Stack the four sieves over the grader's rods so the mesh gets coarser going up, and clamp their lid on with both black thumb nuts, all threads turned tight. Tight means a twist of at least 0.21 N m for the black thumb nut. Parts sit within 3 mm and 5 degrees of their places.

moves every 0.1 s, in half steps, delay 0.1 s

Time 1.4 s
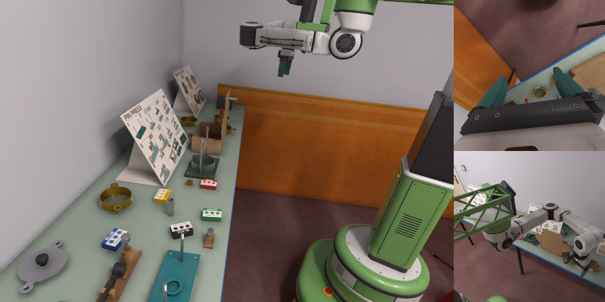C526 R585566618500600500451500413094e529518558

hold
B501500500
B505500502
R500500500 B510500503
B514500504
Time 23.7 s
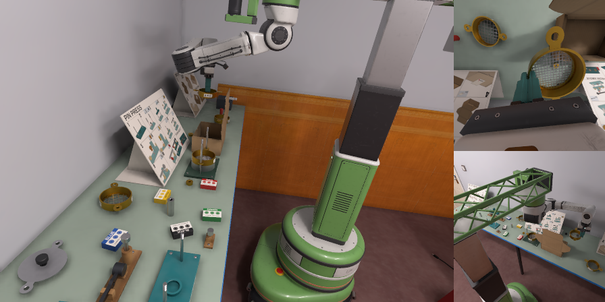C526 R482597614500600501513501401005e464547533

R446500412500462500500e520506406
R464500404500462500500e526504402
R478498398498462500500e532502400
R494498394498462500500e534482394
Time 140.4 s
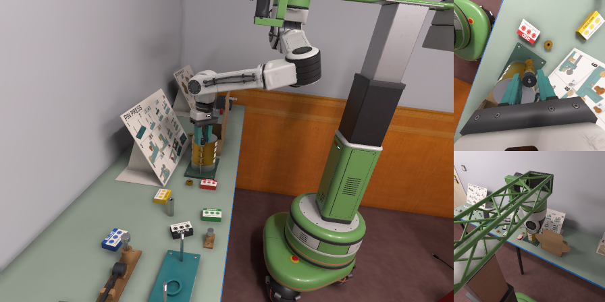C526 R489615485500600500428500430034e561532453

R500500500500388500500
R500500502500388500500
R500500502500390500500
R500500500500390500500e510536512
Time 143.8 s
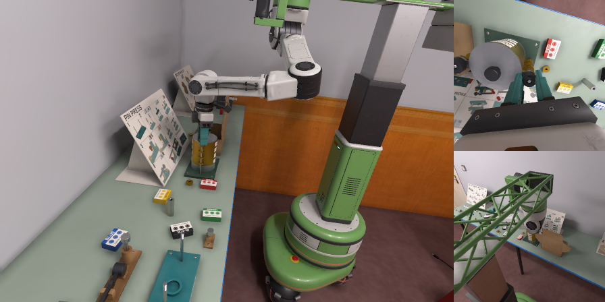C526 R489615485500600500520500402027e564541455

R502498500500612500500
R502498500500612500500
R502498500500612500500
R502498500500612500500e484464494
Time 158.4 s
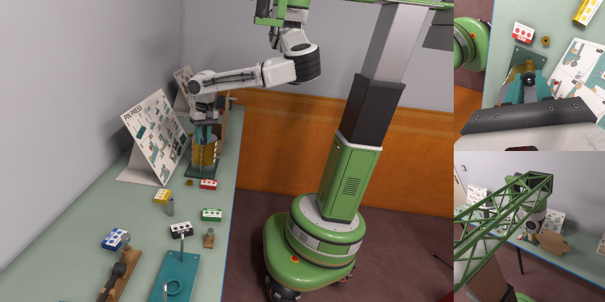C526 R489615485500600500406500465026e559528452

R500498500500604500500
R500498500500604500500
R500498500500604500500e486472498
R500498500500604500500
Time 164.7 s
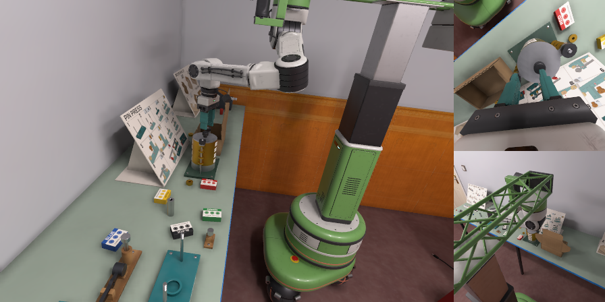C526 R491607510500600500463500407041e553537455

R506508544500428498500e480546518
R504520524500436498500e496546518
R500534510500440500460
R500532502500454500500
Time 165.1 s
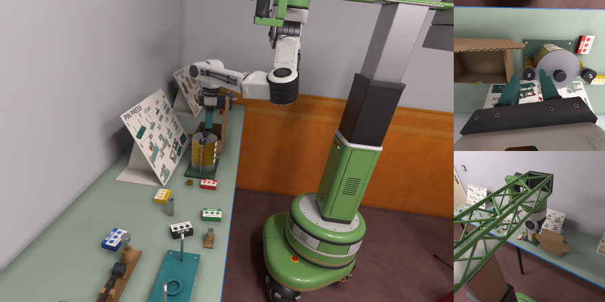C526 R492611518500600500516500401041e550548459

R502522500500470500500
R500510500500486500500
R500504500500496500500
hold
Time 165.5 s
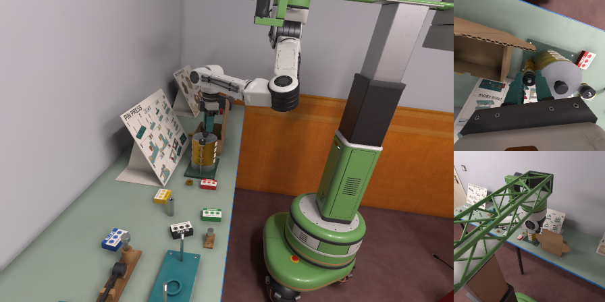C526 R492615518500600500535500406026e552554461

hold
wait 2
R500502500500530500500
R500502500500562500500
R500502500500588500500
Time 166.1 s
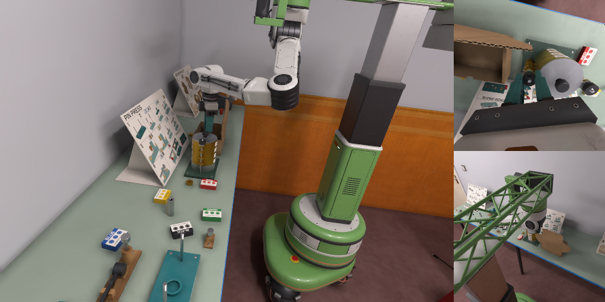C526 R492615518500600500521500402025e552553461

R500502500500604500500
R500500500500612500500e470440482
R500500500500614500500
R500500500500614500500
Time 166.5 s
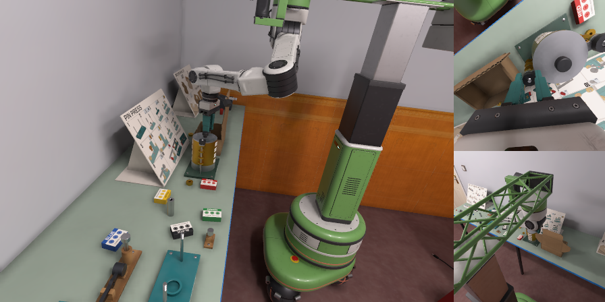C526 R492615518500600500448500414025e546542457

R500500502500614500500
R500500502500612500500
R500500502502612500500e482468498
R500500502502612500500e488480500
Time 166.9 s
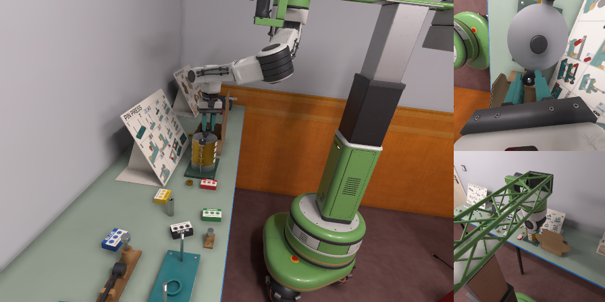C526 R492615518500600500402500481025e540531456

R500500502500612500500e498500500
R502500502500614500500e502504500
R502500500502614500500e504502500
R502500500502614500500e506504500
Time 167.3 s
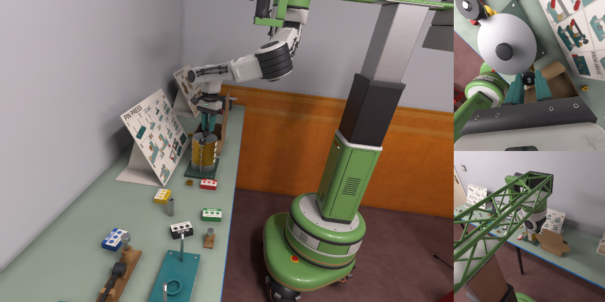C526 R492615518500600500419500559025e539530456

R502500500500614500500e500498500
R500500500500614500500e498498500
R500500500500612500500e496494500
R500500500500598500500e496494500
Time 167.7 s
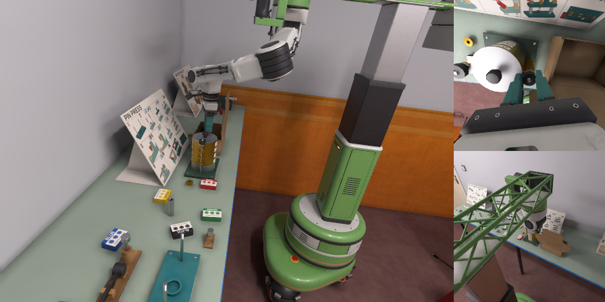C526 R492615518500600500489500599028e539530456

R500500500500578500500
R500500500500544500500
R500498500500516500500
hold
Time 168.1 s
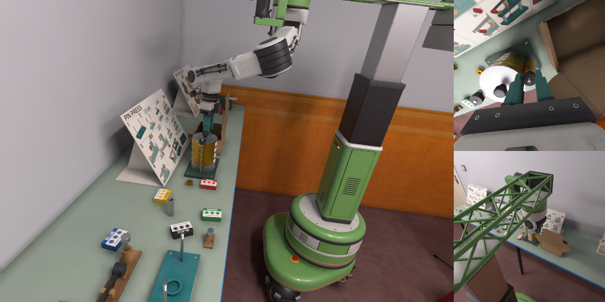C526 R492615518500600500534500594026e538527456

hold
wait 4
R500498500500520500500e508514500
R500498500500536500500
R500498500500544500500e504506500
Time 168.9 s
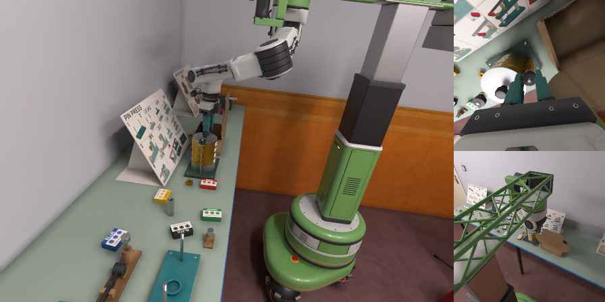C526 R492615518500600500542500591027e538528456

R500498500500542500500
R502498500500526500500
hold
hold
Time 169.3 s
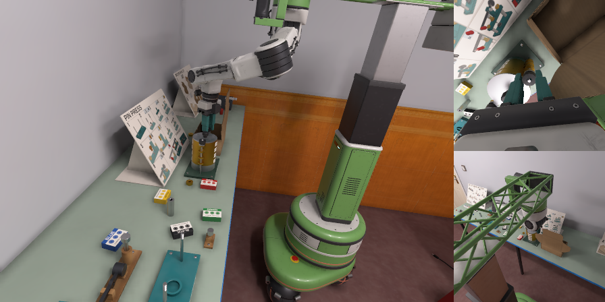C526 R492615518500600500562500579027e539528455

R500498500500502500514
hold
hold
hold
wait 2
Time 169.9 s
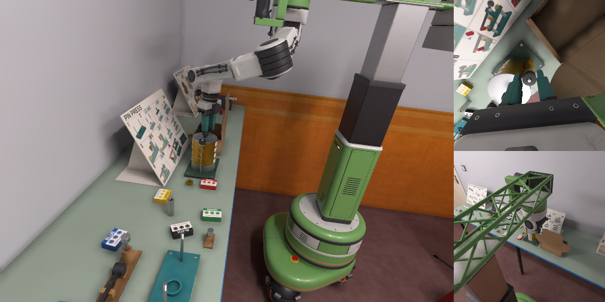C526 R492615518500600500562500578037e538528455

R500498502500498500500
R500486502500492500500
R500470500500482500540e516504496
R494442500500466500540e516500496
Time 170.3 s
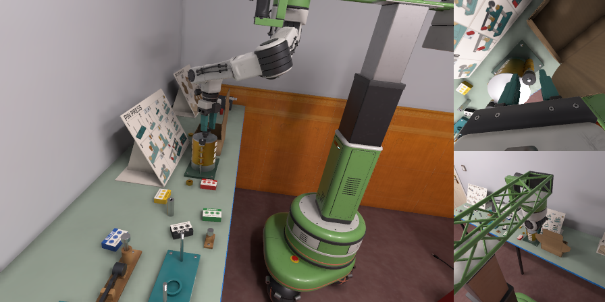C526 R492614518500600500560500580041e538528455

R488420502500452500540e512496496
R482414502500448500540e500490500
R480422502500452500540e496496500
R484442502500464498540e490498502
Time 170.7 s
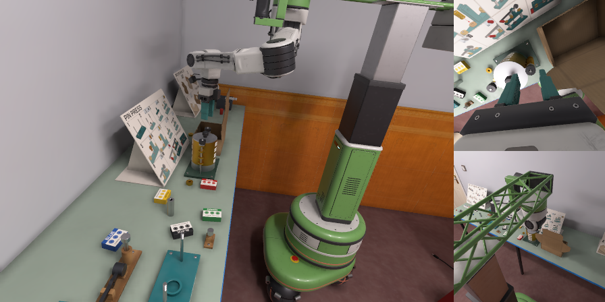C526 R490599518500600500533500594045e541527455

R490464502500478498540e492496500
R494484500500490500500e496494500
Re500500500
hold
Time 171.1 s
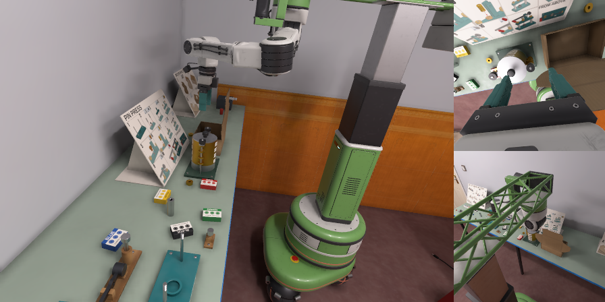C526 R487590519500600500515499599081e540526455

hold
hold
hold
hold
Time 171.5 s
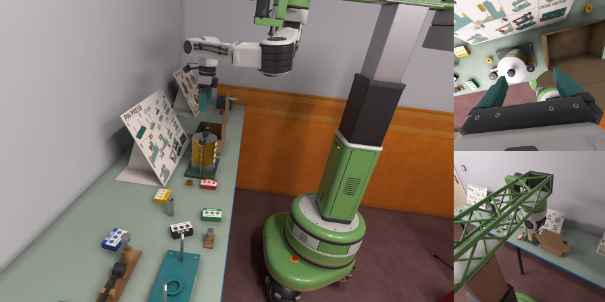C526 R487590518500600500515500599094e540526455

hold
hold
hold
hold
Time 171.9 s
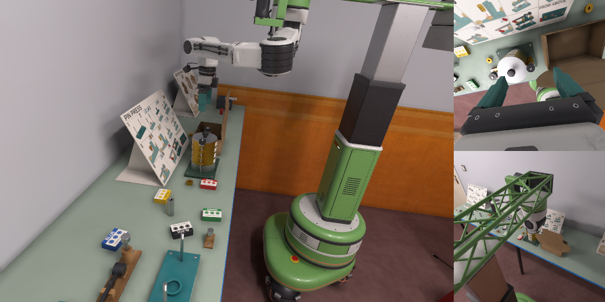C526 R487590518500600500515500599094e540526455

hold
hold
hold
hold
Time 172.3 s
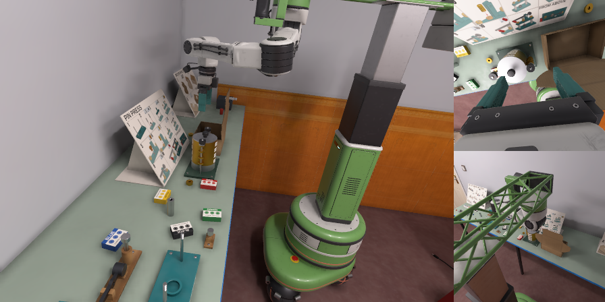C526 R487590518500600500515500599094e540526455

done
